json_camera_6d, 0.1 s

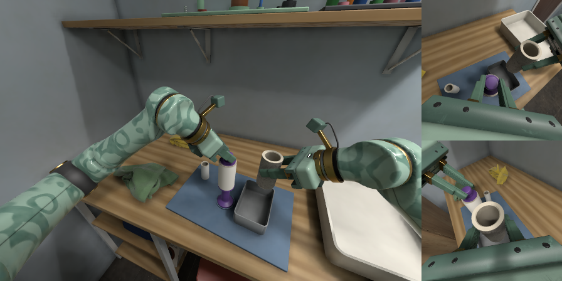R 161 72 423, -58 17 80, 70 -41 59, 50. L 48 39 440, 61 46 64, 40 53 -75, 27. Base. Camera 509, 0 -83 -56
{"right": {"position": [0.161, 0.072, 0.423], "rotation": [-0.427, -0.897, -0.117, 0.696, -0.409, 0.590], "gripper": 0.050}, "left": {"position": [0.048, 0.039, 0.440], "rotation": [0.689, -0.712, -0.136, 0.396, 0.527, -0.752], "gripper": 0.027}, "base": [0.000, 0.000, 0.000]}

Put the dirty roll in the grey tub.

{"right": {"position": [0.161, 0.072, 0.423], "rotation": [-0.427, -0.896, -0.118, 0.696, -0.409, 0.590], "gripper": 0.040}, "left": {"position": [0.048, 0.042, 0.441], "rotation": [0.683, -0.717, -0.138, 0.397, 0.524, -0.754], "gripper": 0.048}, "base": [0.000, 0.000, 0.000]}
